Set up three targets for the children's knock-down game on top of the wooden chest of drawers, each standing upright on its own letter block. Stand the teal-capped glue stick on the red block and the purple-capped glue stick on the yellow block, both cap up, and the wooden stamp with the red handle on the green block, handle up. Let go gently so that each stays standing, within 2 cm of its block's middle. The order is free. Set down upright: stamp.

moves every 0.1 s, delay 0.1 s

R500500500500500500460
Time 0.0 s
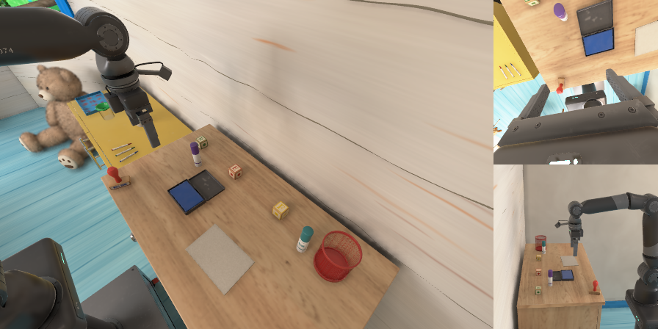C547 R433590362500600500567500425110e361525292

R495502499501500499460
R486507497501499499460
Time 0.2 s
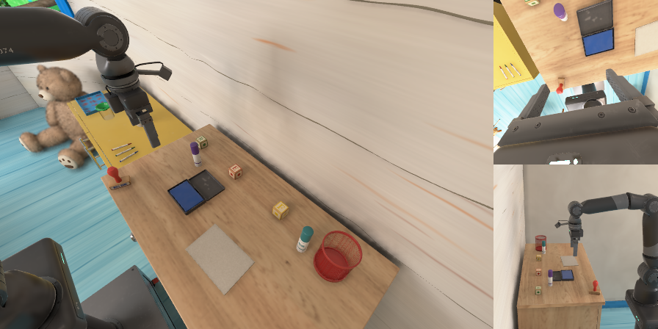C547 R432590362500600501567500425110e360525292

R475512496503497497500
R466518495505495495460
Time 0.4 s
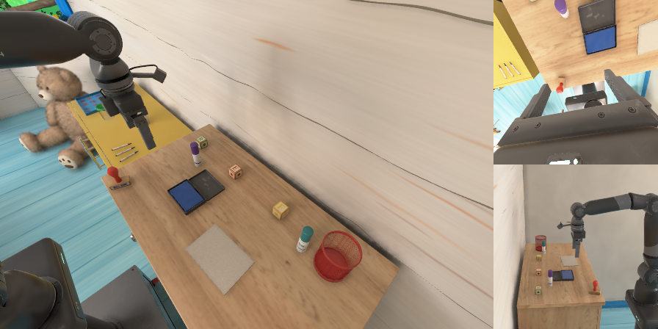C547 R427593362502600502568500427096e356525288

R461520494507494493460
R460521494507493493467
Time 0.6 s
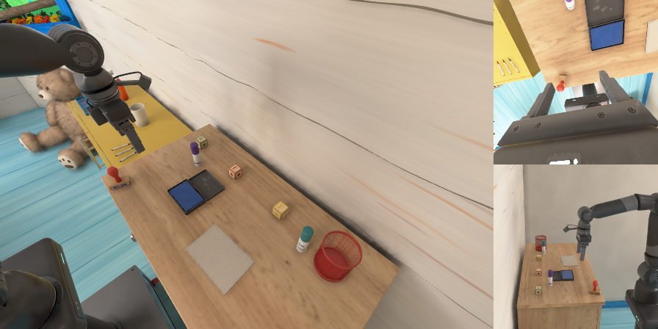C547 R419598360507599508571500430078e348524281

R461521494508492493500
R461523495509492493500
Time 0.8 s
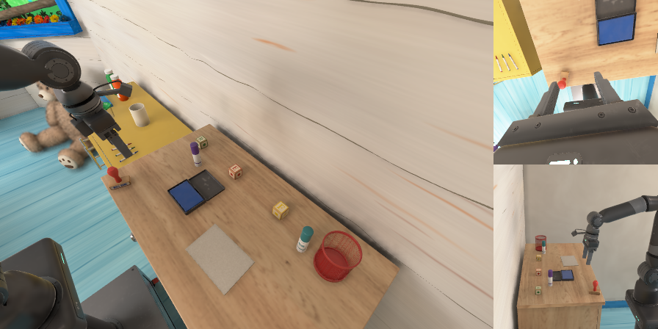C547 R410602359512598514575500434060e341525274

R462525496508493494500
R464526497507494494500
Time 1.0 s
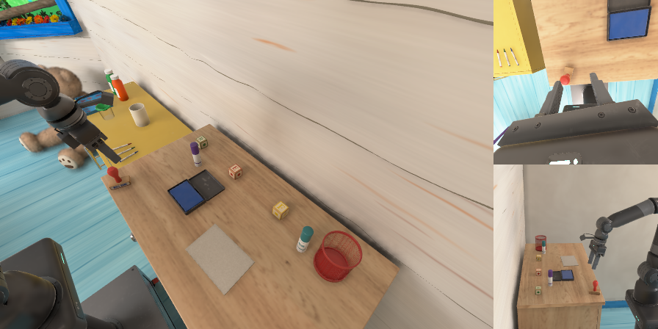C547 R402608359516596521579500439054e335526267

R473525499506495496500
R483522501504497498500
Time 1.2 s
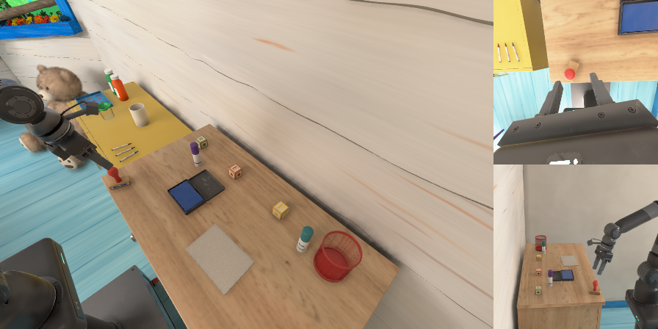C547 R395614358519595526581500442054e332527263

R492515501502499499500
hold
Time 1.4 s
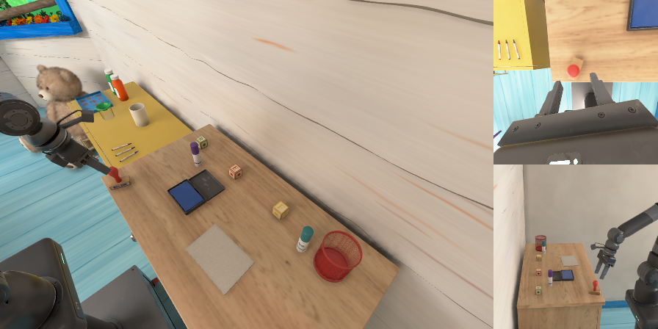C547 R393617359520594528582500442054e331527262

R500501500
hold
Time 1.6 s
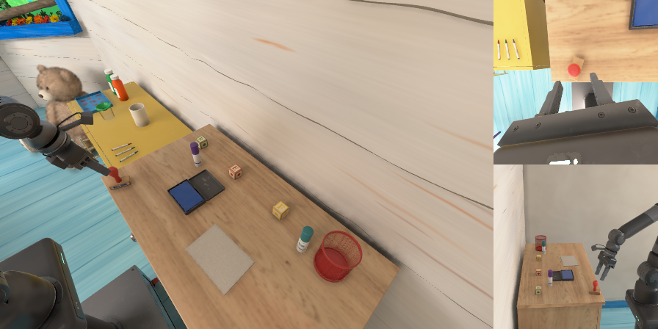C547 R393617359520594528582500442054e331527262

hold
R500501501
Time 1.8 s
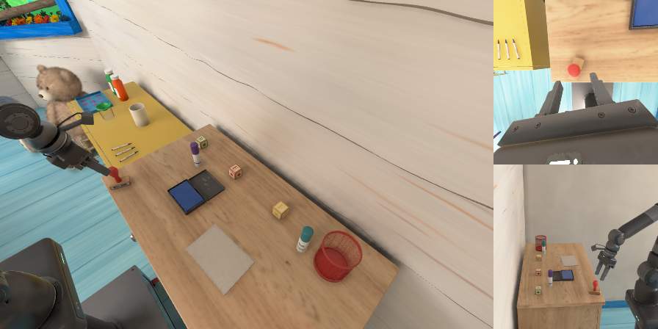C547 R393618359520594528582500442054e331527262

R502508505
R504516509
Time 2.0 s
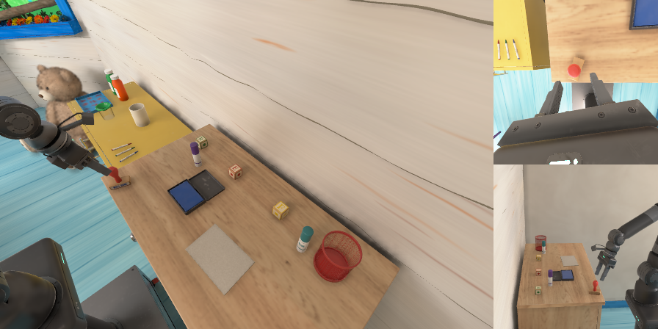C547 R394619360520594528582500442054e332527264

R506524511
R507528511500499500495
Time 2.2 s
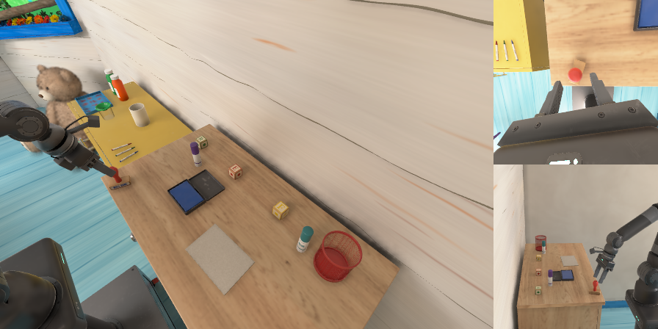C547 R395624362520594528582500442054e336526268

R506522508
R504513504500500500471
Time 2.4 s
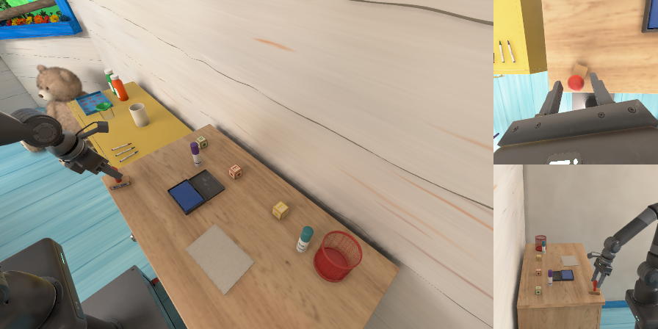C547 R396630364519594528582500443051e339525273

R502507502
hold
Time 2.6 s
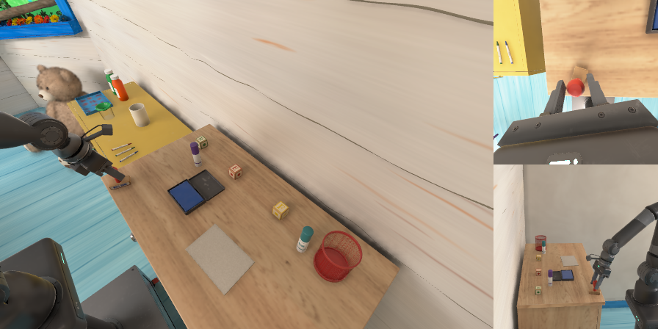C547 R397631365519594528582500443033e341525274

R500501500
hold
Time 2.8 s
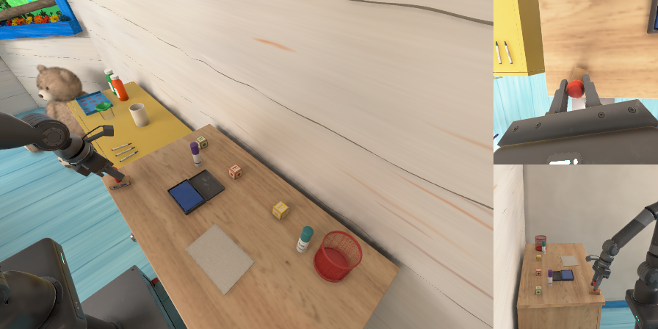C547 R397632365520594528582500443029e341525274

hold
R500500500500500500495
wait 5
R500493500
R502485502
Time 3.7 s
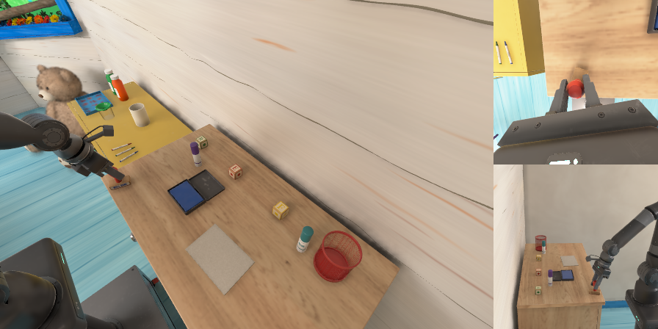C547 R397629365520594528582500443029e340525274

R509477510500501500500
R518473520
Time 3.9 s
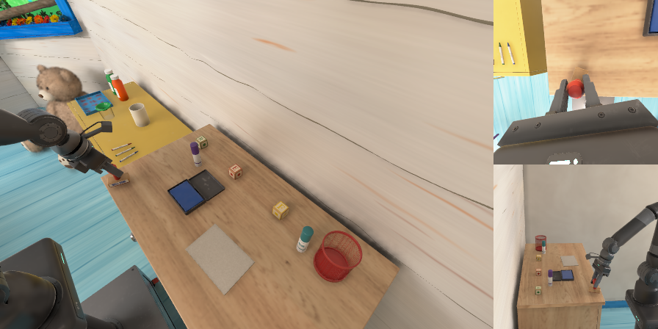C547 R398626366520594528582500442029e340525274

R525474528500501500500
R530478533
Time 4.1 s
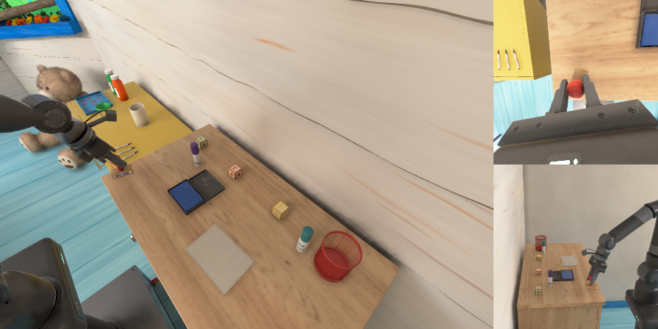C547 R404620372520594527581500442029e344524278

R532483535500502500500
R533486536
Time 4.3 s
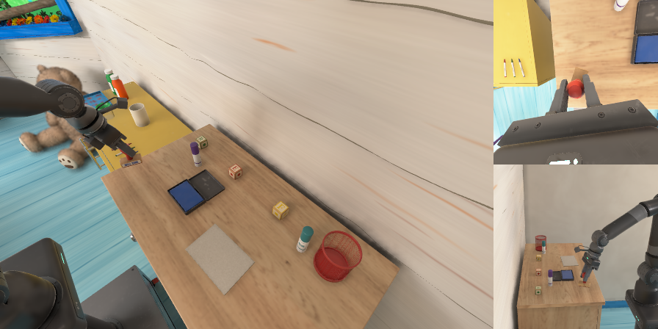C547 R411616380520594527581500441029e349524284

R533488537501502499500
R533489537
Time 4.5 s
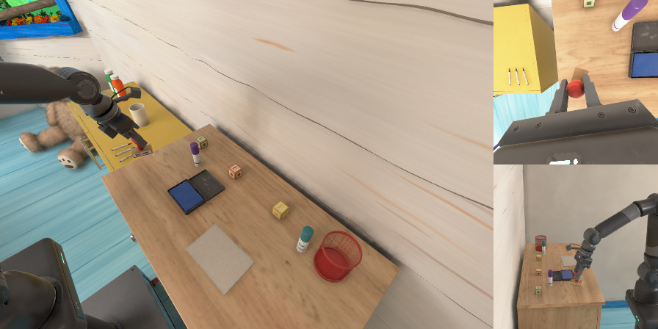C547 R418613388520594527580500440029e356525291

R533491537501502500500
R534493537500502500500
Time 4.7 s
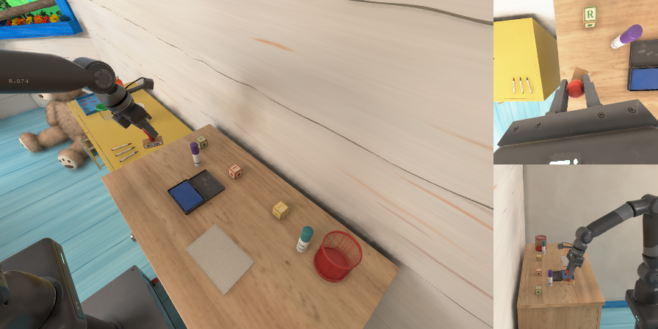C547 R425611396521594527579500439029e362526298

R534496537
R534498537501501499500
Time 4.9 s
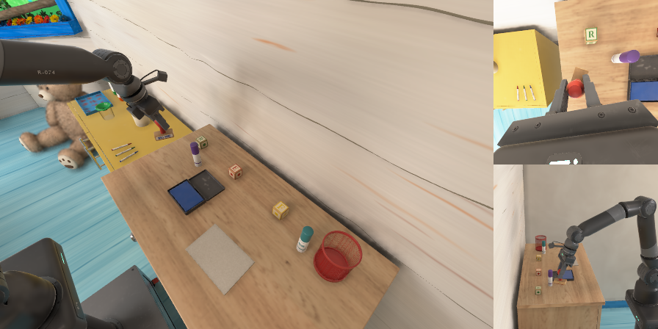C547 R433610404521594526578500438029e369529306

R534501537501502499500
R532505535
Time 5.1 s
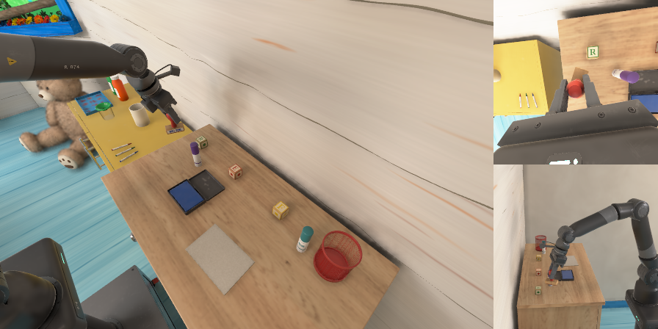C547 R441610412522594526578500437029e375533313

R525509528500501500500
R517509519
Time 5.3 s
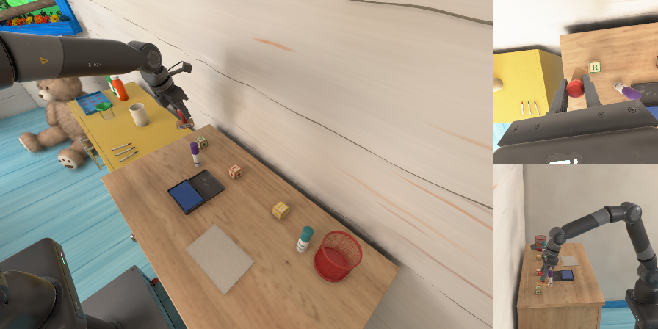C547 R447613418522594526577500436029e381537320

R509506510
hold
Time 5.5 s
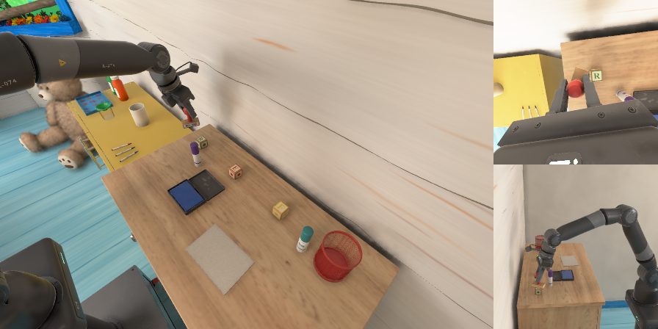C547 R449614421522594526577500436029e383539322

hold
hold
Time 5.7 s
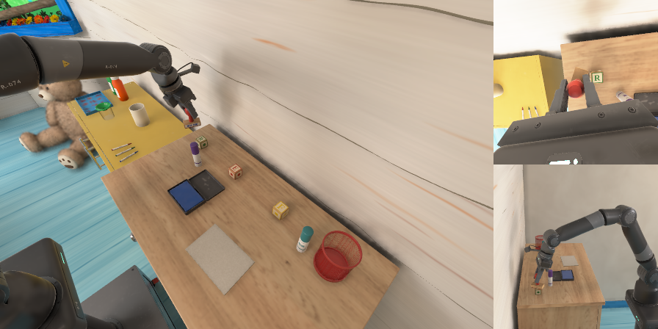C547 R449614421522594526577500436029e383539322

hold
R508502490
R517505481
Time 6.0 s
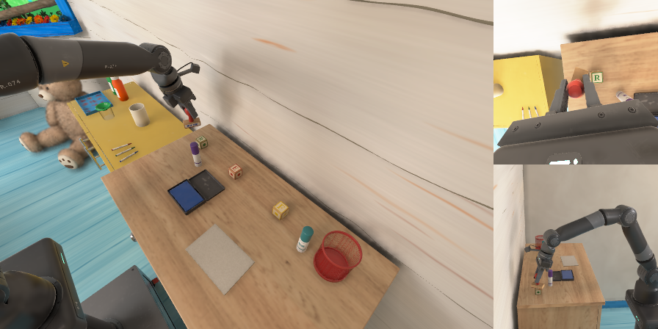C547 R449614420522594526577500436029e383539322

R520511478
R517516481
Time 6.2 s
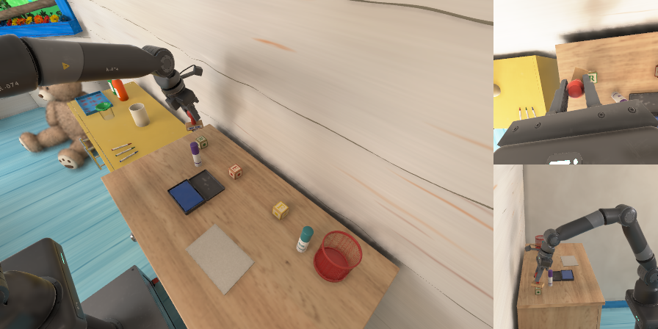C547 R454616415522594526577500436029e384538320

R511516488
R504513495
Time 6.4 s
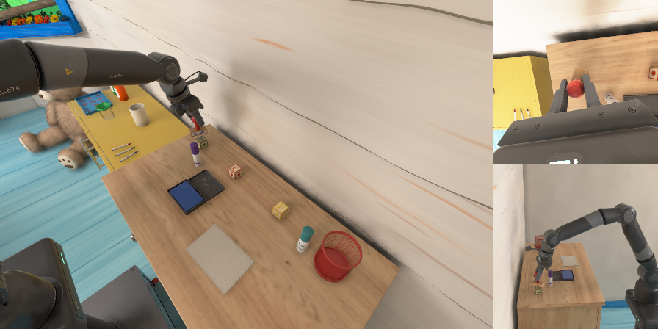C547 R457620411522594526577500436029e385538319

R500509499
R500506500
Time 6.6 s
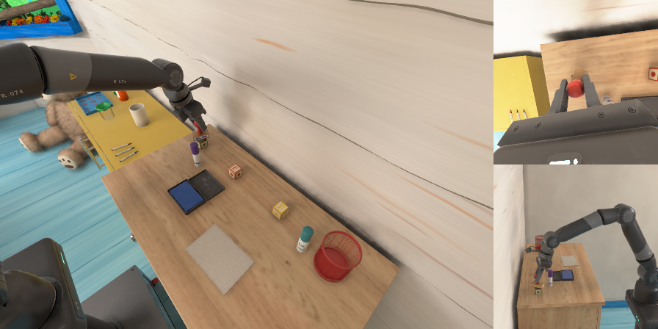C547 R457622411522594526577500436029e386539319

hold
hold
